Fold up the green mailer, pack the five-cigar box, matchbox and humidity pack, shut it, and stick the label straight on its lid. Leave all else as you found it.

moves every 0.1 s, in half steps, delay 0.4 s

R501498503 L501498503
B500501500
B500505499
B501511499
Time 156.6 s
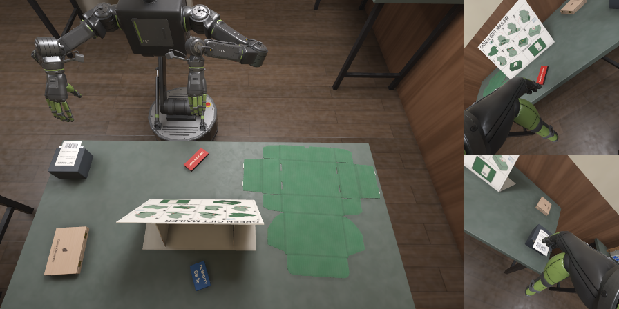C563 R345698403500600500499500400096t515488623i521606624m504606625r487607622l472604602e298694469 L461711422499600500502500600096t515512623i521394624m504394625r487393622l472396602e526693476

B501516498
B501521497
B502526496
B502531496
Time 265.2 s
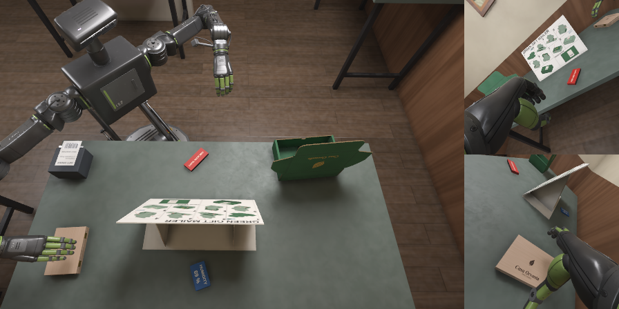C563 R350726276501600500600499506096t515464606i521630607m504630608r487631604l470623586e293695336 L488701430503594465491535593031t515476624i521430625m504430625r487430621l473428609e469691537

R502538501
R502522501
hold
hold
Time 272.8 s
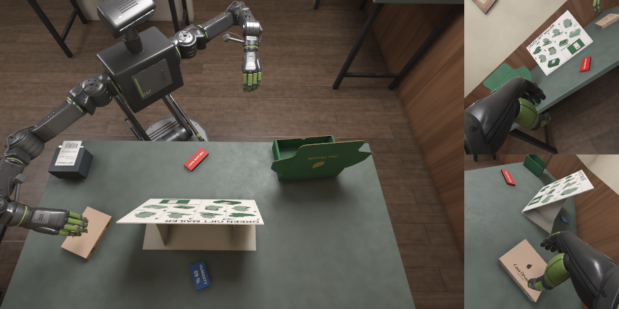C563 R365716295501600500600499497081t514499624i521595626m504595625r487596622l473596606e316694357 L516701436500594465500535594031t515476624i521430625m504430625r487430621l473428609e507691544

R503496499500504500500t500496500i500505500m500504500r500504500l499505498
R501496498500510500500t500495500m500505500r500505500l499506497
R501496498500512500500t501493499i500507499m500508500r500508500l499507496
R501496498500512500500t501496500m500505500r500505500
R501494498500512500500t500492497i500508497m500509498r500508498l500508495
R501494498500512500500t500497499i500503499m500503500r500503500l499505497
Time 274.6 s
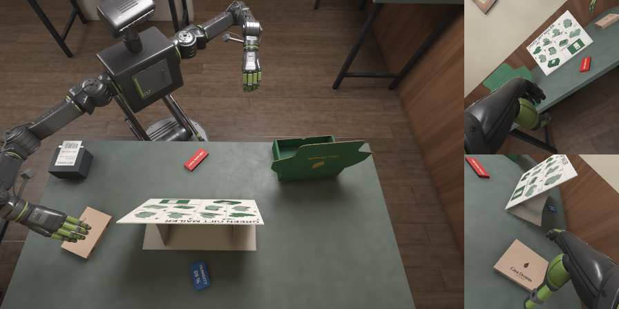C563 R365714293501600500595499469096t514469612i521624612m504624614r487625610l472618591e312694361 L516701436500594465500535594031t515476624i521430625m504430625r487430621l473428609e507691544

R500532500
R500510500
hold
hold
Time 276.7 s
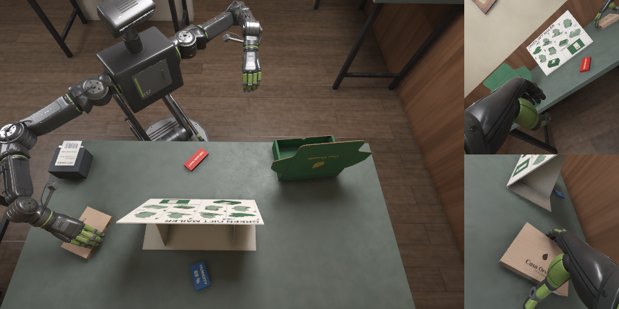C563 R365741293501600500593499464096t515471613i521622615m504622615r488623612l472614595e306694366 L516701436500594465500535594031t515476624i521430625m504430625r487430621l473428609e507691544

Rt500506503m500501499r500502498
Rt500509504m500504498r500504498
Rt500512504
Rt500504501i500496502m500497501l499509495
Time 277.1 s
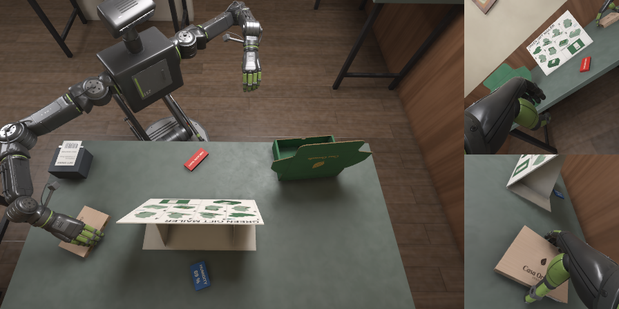C563 R365741293501600499593499464096t515479619i521620616m504609624r488609620l473597606e306694366 L516701436500594465500535594031t515476624i521430625m504430625r487430621l473428609e507691544

Rt500511502i500492504m500494502r500499500
Rt500518503i500489505m500491502r500497501
R503500499t500520504i500491504m500491502
Rt500518503i500494502m500490502
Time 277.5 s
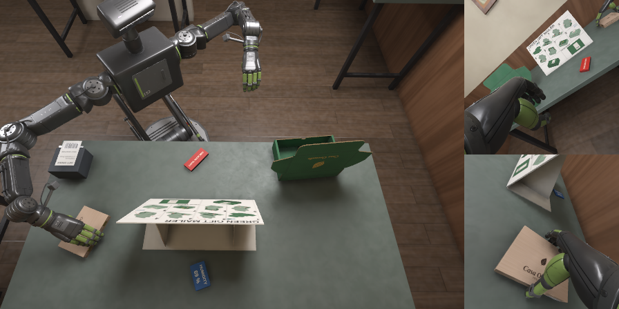C563 R364741293501600499593499464096t515487622i521621615m504611623r487612618l472598606e306694366 L516701436500594465500535594031t515476624i521430625m504430625r487430621l473428609e507691544

Rt500518503m500489502
hold
Rr500497501
hold
hold
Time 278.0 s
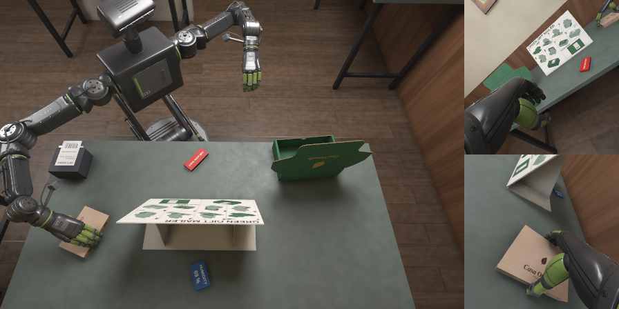C563 R364741293501600500593499464096t515490623i521612619m504611623r487612619l472605602e306694366 L516701436500594465500535594031t515476624i521430625m504430625r487430621l473428609e507691544

R503478499
R503454499
R500430500
R501416503t498518502m501489502r501497501
R509408511500504500500
R522412524500506500500
R540434548500512500500
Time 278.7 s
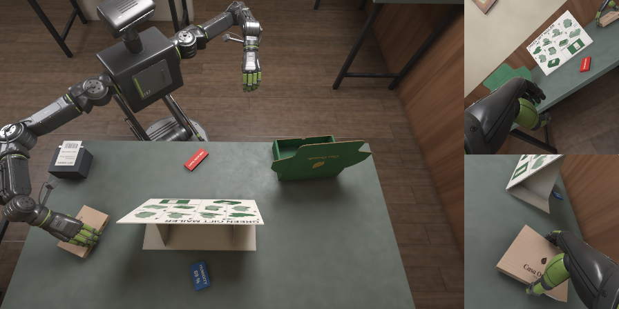C563 R365737293501600500593499464096t516490623i521612619m504611623r487612619l472605602e306694366 L516701436500594465500535594031t515476624i521430625m504430625r487430621l473428609e507691544

R556458571502518501500t497516502r501496501
R566470585502522501500
R571476588500524500500
R573478589500524500500
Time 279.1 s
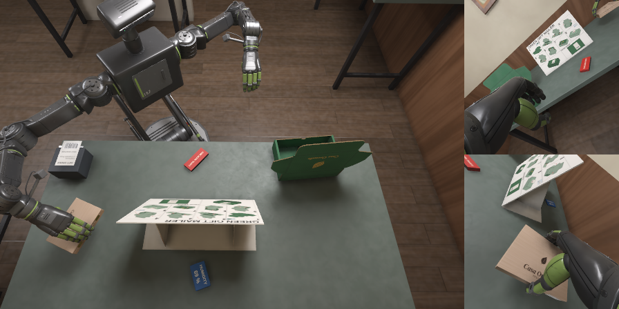C563 R367718296501600500592499462096t516491623i521612619m504611623r487612618l472605602e308693365 L516701436500594465500535594031t515476624i521430625m504430625r487430621l473428609e507691544

R573478589500524500500
R571478588502524501500
R571478588502524501500
R572478587501522498500e558502445 Le500502500
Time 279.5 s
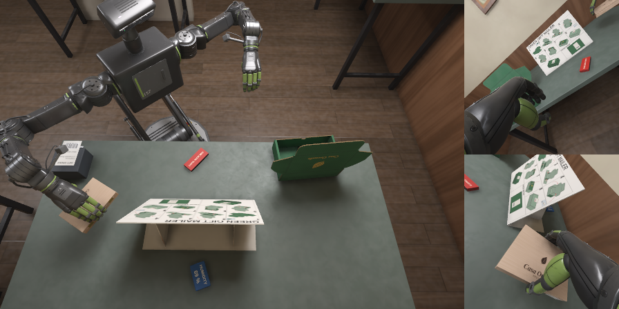C563 R380711313501600499585499448096t515491623i521612619m504612623r488612618l472605602e304691369 L516701436500594465500535594031t515476624i521430625m504430625r487430621l473428609e507691544

R566478581501522498500e569496443
R542486549500514500500e551496460
Re520500484
hold
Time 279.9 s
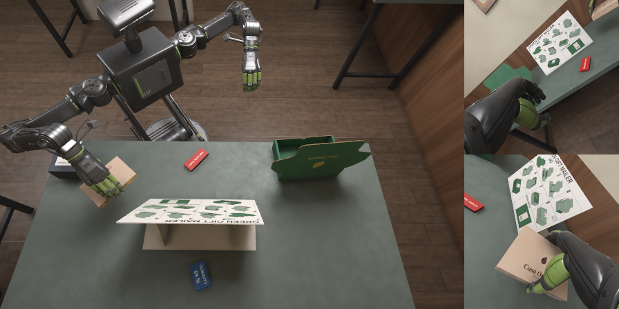C563 R395706333500600499575499433096t515491623i521612619m504612623r488612618l472605602e310693363 L516701436500594465500535594031t515476624i521430625m504430625r487430621l473428609e507691544

R497498498503500499500
hold
hold
B501504499
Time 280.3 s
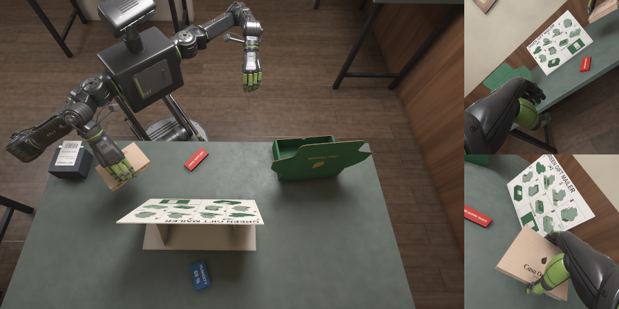C563 R404703345500600498567498426096t515491623i521612619m504612623r488612618l472605602e320692355 L516701436500594465500535594031t515476624i521430625m504430625r487430621l473428609e507692544

B504510498
B507518497
B511525496
B514531494
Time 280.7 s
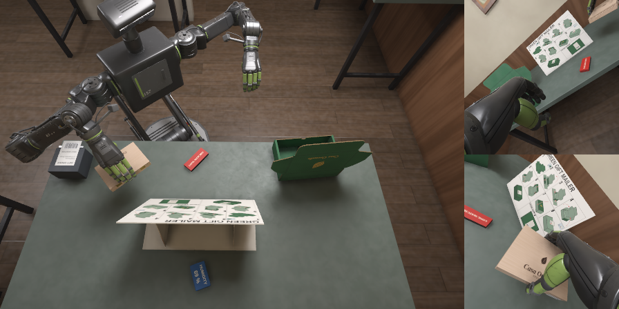C563 R404703345501600499567499426096t515491623i521612619m504612623r488612618l472605602e320692355 L516701436500594465500535594031t515476624i521430625m504430625r487430621l473428609e507692544

B517537493
B519543492
Rt497516502r500495502 B521548491
B523553489
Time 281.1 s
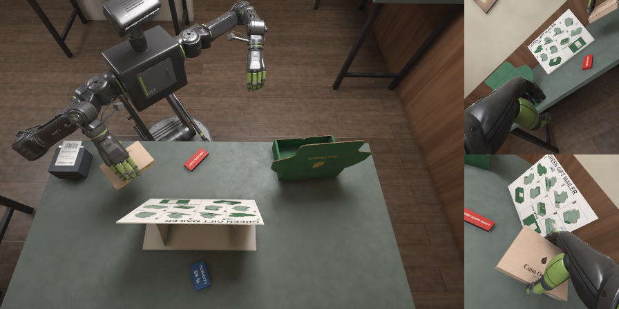C563 R411703347501600499567499425096t515491623i521612619m504612623r488612618l472605602e329692359 L524701438500594465501535594031t515476624i521430625m504430625r487430621l473428609e519692546

B525557489
B527560489
B528562488
B529563487
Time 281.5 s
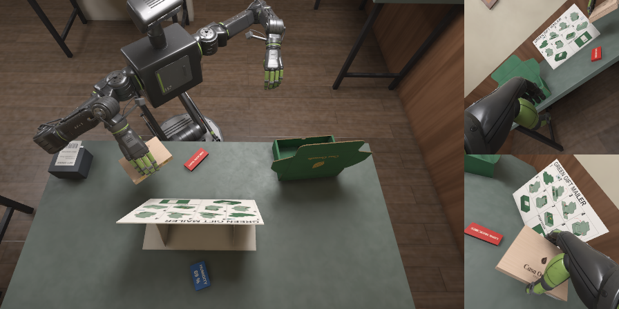C563 R426703352501600500565499424096t515491623i521612619m504612623r488612618l472605602e343692365 L541701440499594465503535594031t515476624i521430625m504430625r487430621l473428609e536692548

B529564487
B529564488
B528564488
B527562488
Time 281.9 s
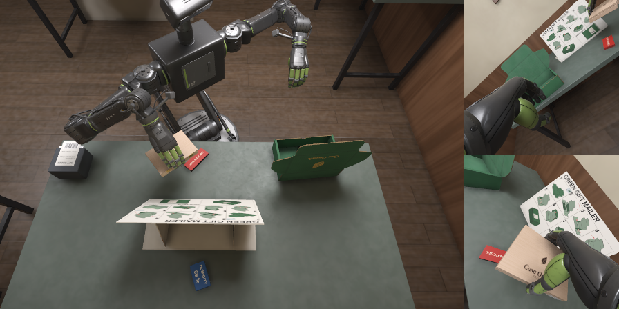C563 R450703359501600499562499422096t515491623i521612619m504611623r487612619l472605602e366692375 L568701443498594465506535594031t515476624i521430625m504430625r487430621l473428609e566692551

B527560489
B525556489
B523552490
Ri500494502r500494502 B521548491
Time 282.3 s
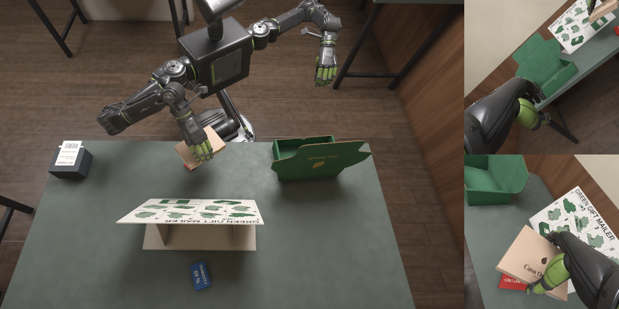C563 R476703366501600499559499419096t515491623i521612619m504611623r487612619l472605602e393692385 L597701445496594465510535593031t515476624i521430625m504430625r487430621l473428609e599692553

B519543492
B517537493
B514531494
B511524495
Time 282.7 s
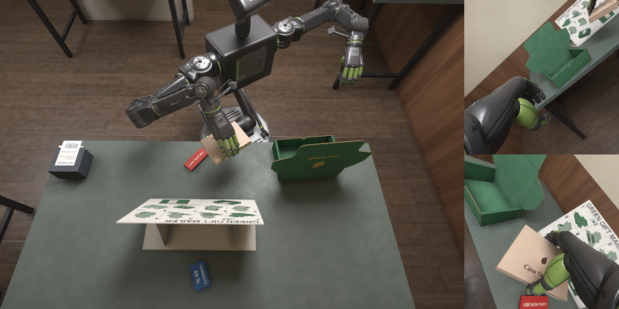C563 R499703371500600499556499417096t515491623i521612619m504611623r487612619l472605602e416692393 L623701446495594466513535593031t515476624i521430625m504430625r487430621l473428609e628692554

B507517496
B504510498
hold
hold
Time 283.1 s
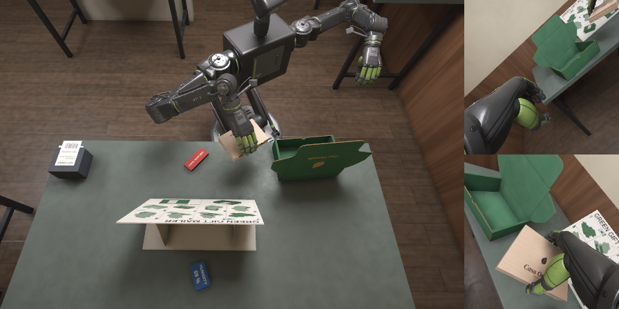C563 R516703374500600499554499416096t515491623i521612619m504611623r487612619l472605602e435692398 L642701446494594466515535593031t515476624i521430625m504430625r487430621l473428609e651692554

hold
hold
hold
R548506496500512500500
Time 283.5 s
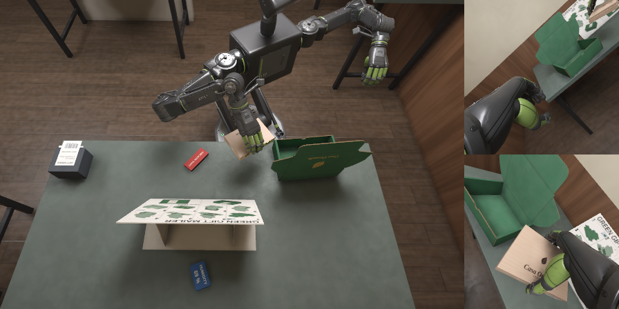C563 R519703374500600499554499416096t515491623i521612619m504611623r487612619l472605602e437692399 L645701446494594466516535592031t515476624i521430625m504430625r487430621l473428609e654692554

R595516491500524500500
R618520490499526502500e626492416
R618518492499526502500e619466437
R614518495500528500500e613442457
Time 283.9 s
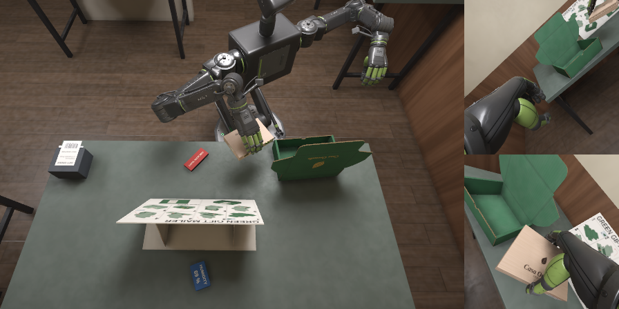C563 R518703374501600499554499416096t515491623i521612619m504611623r487612619l472605602e437692398 L645701446494594466516535592031t515476624i521430625m504430625r487430621l473428609e654692554

R610518494498528499500e610434472
R608516493498528499500e612436483
R607518492500526500500e615446493
R597520488500520500500e601462500
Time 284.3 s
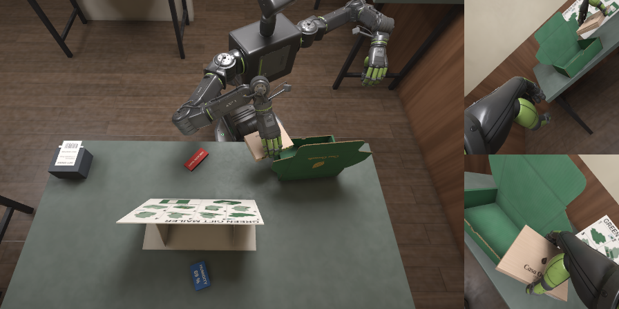C563 R541708373500600500538500407096t515491623i521612619m504611623r487612619l472605602e462689383 L645701445494594466515535593031t515476624i521430625m504430625r487430621l473428609e654692554

R582522485499514497500e584484503
R562524479499508497500
R547526476
R524514485
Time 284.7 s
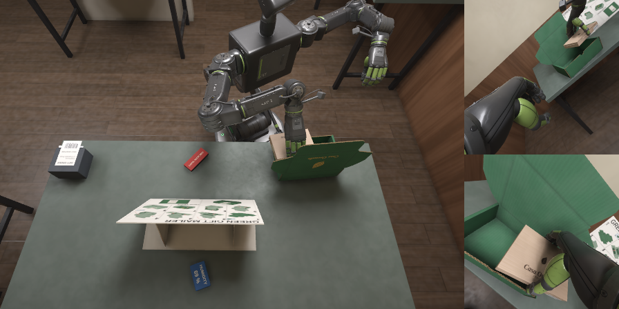C563 R566712372499600499518500402096t515491623i521612619m504611623r487612619l472605602e487676379 L645701446494594466515535593031t515476624i521430625m504430625r487430621l473428609e654692554

R506504494
R497498501
hold
hold
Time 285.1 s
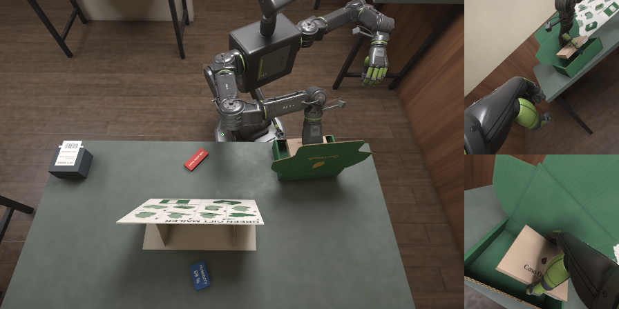C563 R581718368499600499511499401096t515491623i521612619m504611623r487612619l472605602e502676379 L645701445494594466515535593031t515476624i521430625m504430625r487430621l473428609e654692554

Rt499515502i499494502r501493502
hold
R494496501
hold
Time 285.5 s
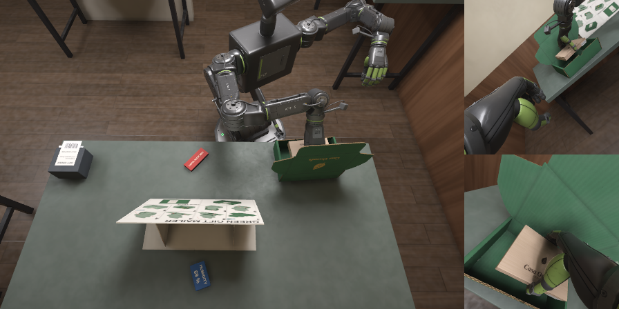C563 R582718368500600499511499401096t515491623i521612619m504611623r487612619l472605602e502676379 L645701445494594466516535592031t515476624i521430625m504430625r487430621l473428609e654692554

hold
hold
R497524501
R497550501t497515502m501489502r501494502
R497562501500502500500
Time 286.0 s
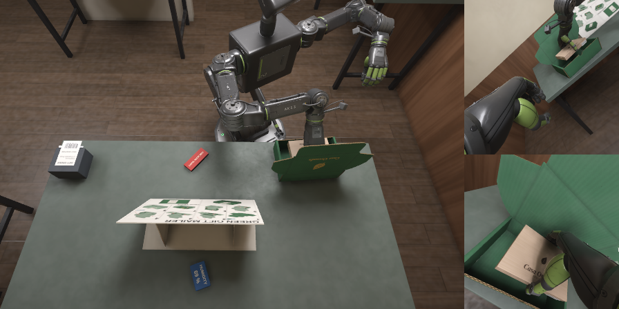C563 R582718368500600499511499401096t516491623i521612619m504611623r487612619l472605602e502676379 L645701445494594466515535593031t515476624i521430625m504430625r487430621l473428609e654692554

R498560499
R499554502e502522497
R497546501
R497536501
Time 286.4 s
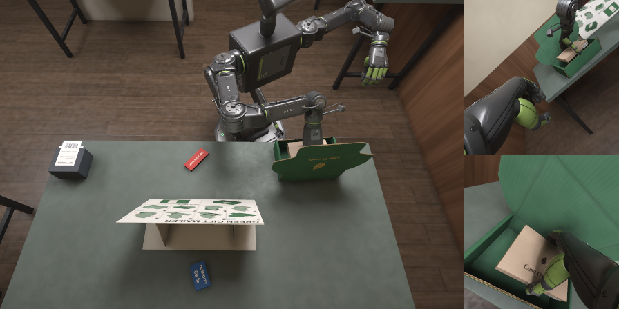C563 R582724368500600499511499401096t515491623i521612619m504611623r487612619l472605602e502679379 L645701446494594466515535592031t515476624i521430625m504430625r487430621l473428609e654692554

R497528501
R497514501
Rt497512502i500496502m501492502r500495502
Rt499504501i500499501m500497501r500498501l500501500
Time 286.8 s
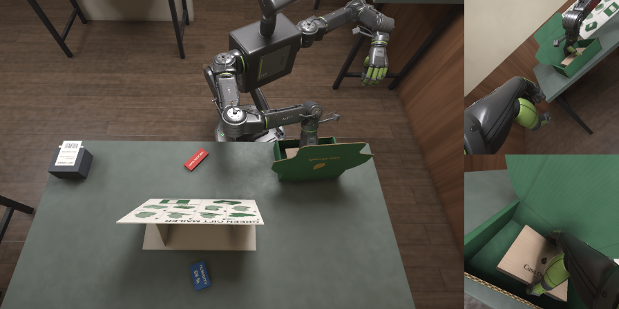C563 R582736368500600499510499401096t515491623i521612619m504611624r488612619l472605602e502685378 L645701445494594466515535592031t515476624i521430625m504430625r487430621l473428609e654692554

Rt500499500i500501499m500501499r500501499l500501499
Rt500497500i500503498m500503498r500503498l500503498
R497502501t500496500i500505496m500505497r500505497l500505496
Rt500488494i500511493m500507495r500508495l500506496
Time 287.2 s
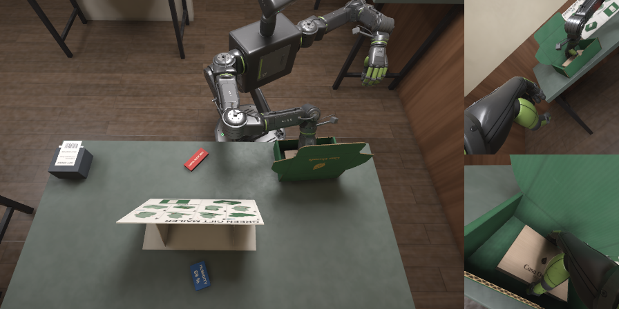C563 R582740368500600499510499401096t515490623i521612619m504611624r487612619l472605602e502687378 L645701446494594466515535592031t515476624i521430625m504430625r487430621l473428609e654692554

Rt500489493i500508495m500506495r500503498
R498498499t500494496i500503499m500505496r500498501
Rt500497498i500498503m500501500l500501499
Rt500499500i500498502m500501500l500501499
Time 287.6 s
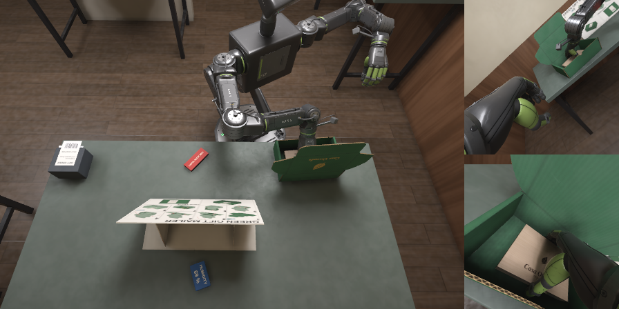C563 R582740368500600499510499401096t515485622i521616616m504615621r487616616l472609599e502687378 L645701446494594466515535593031t515476624i521430625m504430625r487430621l473428609e654692554

Rt501506502i500496501m500498501r500499501l500500499
Rt501516504i500492503m500494502
Rt501519504i500492503m500493502
Rt500514503r500498501l499501499
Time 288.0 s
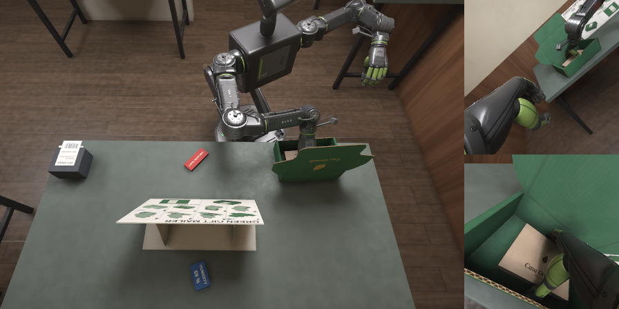C563 R582741368500600499510499401096t515482619i521622614m504615619r487616616l472612597e502687378 L645701445494594466515535593031t515476624i521430625m504430625r487430621l473428609e654692554

R498496499m500494502
R499480494i500497502
R499458490t499511501i500496502m500492502r500497501l499502499
R498428492t499511502i500495503m500492503l499501499
